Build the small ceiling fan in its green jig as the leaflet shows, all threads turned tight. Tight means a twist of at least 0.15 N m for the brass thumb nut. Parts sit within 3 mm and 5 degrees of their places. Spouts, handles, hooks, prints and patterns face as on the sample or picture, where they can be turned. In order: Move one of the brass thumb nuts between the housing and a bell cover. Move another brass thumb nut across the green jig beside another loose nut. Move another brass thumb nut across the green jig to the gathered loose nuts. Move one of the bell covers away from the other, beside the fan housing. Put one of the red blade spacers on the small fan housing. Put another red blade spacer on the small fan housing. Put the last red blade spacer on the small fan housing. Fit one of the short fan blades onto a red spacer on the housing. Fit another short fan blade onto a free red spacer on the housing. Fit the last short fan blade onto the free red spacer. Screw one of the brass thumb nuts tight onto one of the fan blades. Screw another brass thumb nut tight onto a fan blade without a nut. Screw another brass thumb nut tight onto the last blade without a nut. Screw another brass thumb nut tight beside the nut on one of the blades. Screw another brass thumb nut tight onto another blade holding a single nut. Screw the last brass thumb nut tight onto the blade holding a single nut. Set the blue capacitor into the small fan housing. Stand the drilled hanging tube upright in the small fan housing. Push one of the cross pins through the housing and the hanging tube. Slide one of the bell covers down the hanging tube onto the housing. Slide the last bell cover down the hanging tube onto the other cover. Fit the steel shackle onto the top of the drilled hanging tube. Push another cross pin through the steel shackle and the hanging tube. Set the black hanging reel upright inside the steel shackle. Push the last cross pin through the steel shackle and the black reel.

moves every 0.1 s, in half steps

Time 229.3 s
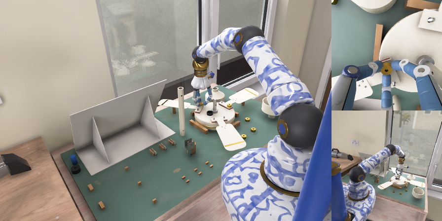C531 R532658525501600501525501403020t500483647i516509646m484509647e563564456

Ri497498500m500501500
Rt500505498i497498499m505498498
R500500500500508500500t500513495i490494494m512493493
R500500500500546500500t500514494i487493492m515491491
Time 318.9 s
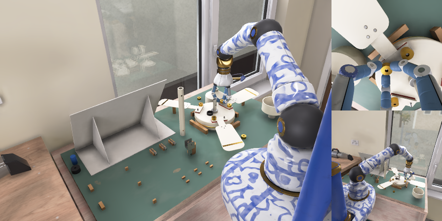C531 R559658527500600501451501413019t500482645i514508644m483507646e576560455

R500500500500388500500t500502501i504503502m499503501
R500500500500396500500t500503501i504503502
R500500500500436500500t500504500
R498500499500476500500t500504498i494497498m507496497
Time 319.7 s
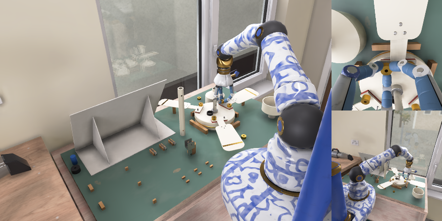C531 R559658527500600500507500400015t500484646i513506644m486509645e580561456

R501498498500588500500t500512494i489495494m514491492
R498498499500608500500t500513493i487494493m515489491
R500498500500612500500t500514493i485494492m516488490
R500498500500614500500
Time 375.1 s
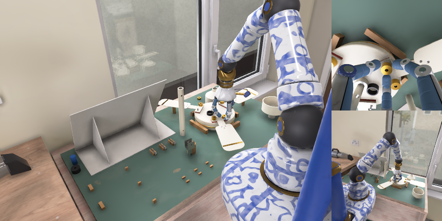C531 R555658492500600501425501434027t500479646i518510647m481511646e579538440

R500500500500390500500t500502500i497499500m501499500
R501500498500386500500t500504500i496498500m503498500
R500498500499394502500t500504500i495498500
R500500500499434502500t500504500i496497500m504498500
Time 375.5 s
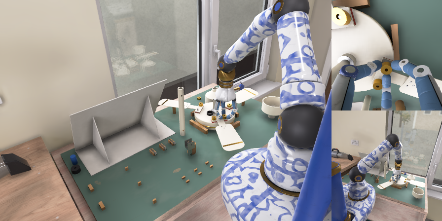C531 R555658492501600501497501400022t500481646i516509647m483510646e587540442

Rt500504500i499499500m504498500
Rt500499500
Rt500503498i494496497m504498498
R500500500500508500500t500509495i486491492m510494494
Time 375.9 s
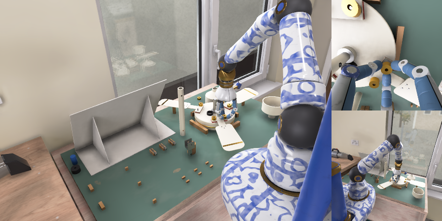C531 R555658492500600501516501401018t500482647i514509647m485508647e588541442

R500500500500546500500t500512495i484490491m512493493
R500500500500588500500m512493493
R498498499500608500500t500512495m512492493
R498498499500612500500t500513494i483489490m514491491
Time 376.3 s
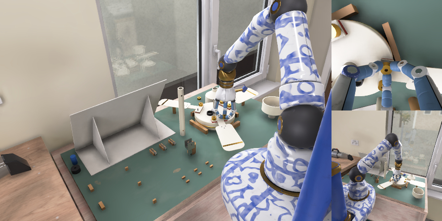C531 R555658492500600501463501407016t500484646i513508646m487508646e583539441

R500498500501610498500t500515492i482488488m516490490
R500498500501612498500i481488487m517489489
R500498500500612500500i481488488
R500498500500612500500
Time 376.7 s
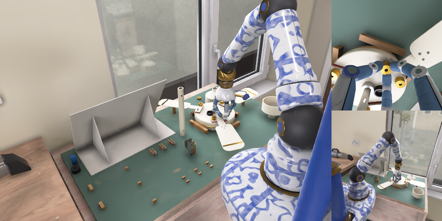C531 R555658492500600501407500464015t500484646i512508646m487508645e575537439

R500498500500612500500
R500498500500612500500
R500498500500610500500
R500498500500612500500
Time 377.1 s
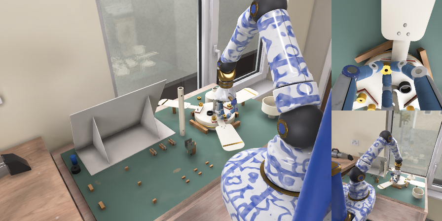C531 R555658493500600501410500544015t500484646i512508646m487508645e568536438

R500498500500612500500
R500498500500610500500
R500498500500612500500
R500498500500612500500t500515492m516488489
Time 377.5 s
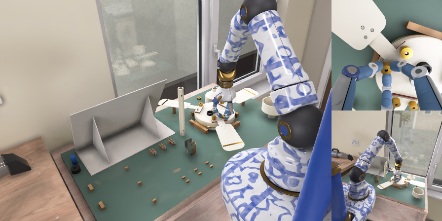C531 R555658493500600501472499596015t500484646i512508646m487508645e560537436

R500498500500612500500
R501498498500610500500
R501498498500612500500
R501498498500612500500
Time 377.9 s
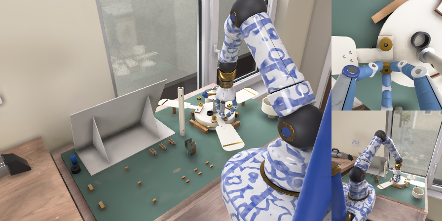C531 R555658493500600501542499591015t500484646i512508646m486508645e553538435

R501498498500610500500
R501498498501610498500
R501498498501614498500
R498498499500612500500i482487488e456516491
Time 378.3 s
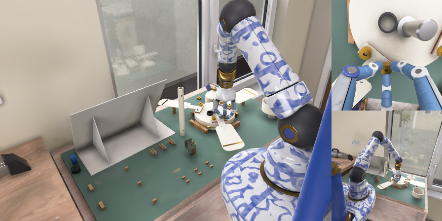C531 R555658493500600501598500520015t500484646i512508646m486508645e545540433

R498498499500610500500
R498498499500612500500
R498498499500612500500
R500498500500612500500t500511494i486490491m512490492
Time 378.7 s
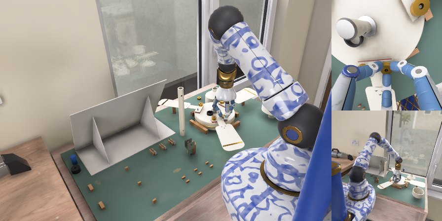C531 R555658492500600501581501441015t500484646i512508646m487508645e537544432

R498498499500612500500t500504499i495496498m504497498
R498498499500604500500t500499500i501500500m499500500
R500498500500568500500t500499500i501501500m499501500
Rt500498499i501501499m498500499
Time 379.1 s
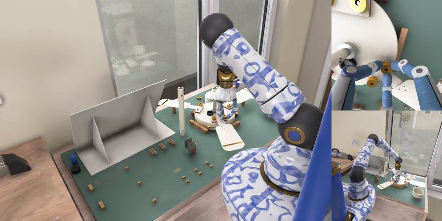C531 R555658492500600501525501403019t500482646i515509647m485509646e531547430

R500500500t500498499i501501499m498500499
Rt500498500m498500500
R500500500500492500500t500499500i501501500
R500500500500454500500
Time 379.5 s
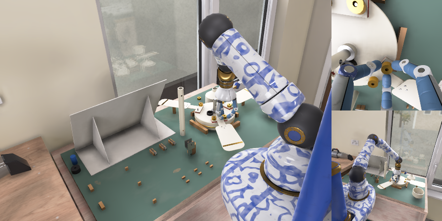C531 R555658492500600501525501403022t500480646i516510646m483510646e531547431

R500500500500412500500
R502500501500392500500i502501500
R502498501500388500500
R501498498500388500500t500499500
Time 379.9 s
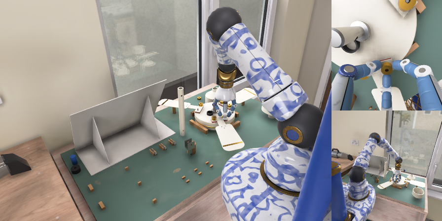C531 R555658493500600501583500444024t500480646i517511646m483510646e537543432

R500498500500388500500t500499501m499501501
R500500500500388500500t500499501i501500500
R500500500500386500500t500499501m499501501
R500500500500386500500
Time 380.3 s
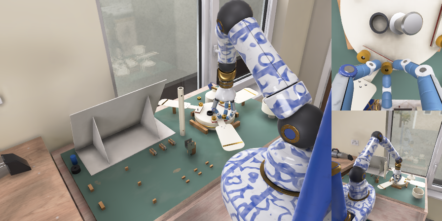C531 R555658493500600501599500513026t500479646i518511646m482510647e545540433

R500500500500388500500m499500500
R500500500500388500500
R501498498500388500500
R500498500499390502500
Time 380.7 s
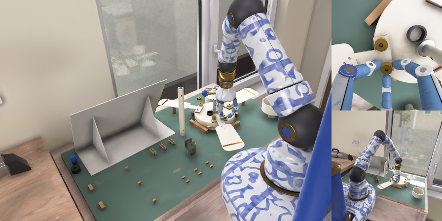C531 R555658492500600501549499587027t500479647i518511646m482511647e553537435

R500500500497388501500
R500500500498388499500
R500500500500388500500
R500500500500388500500
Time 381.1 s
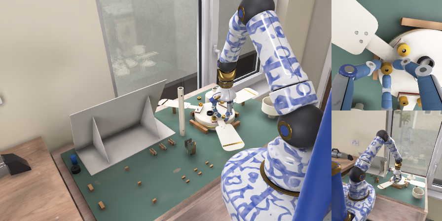C531 R555658493500600501469499595027t500479647i518511646m481511647e561536437

R500500500500388500500
R500500500500388500500
R501500498499388502500
R500500500499390502500
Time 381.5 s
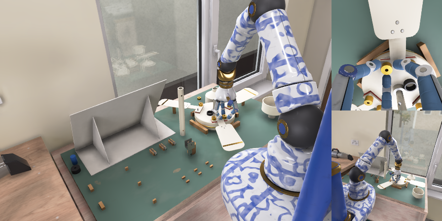C531 R555658492500600501409500540027t500479647i518511646m481511647e568536438

R500500500500390500500e528502506
R500498500500388500500
R500498500500388500500
R502500501500390500500
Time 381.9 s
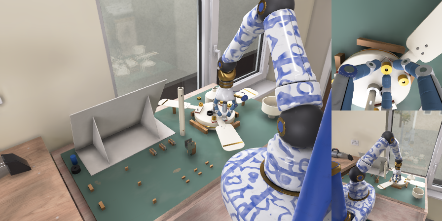C531 R555658493500600501405500470027t500479647i518511646m481511647e575537440

R500500500500388500500
R500500500500388500500
R501500498500388500500t500503500i498498500m503499500
R501500498500388500500t500505500i496497500m505498500
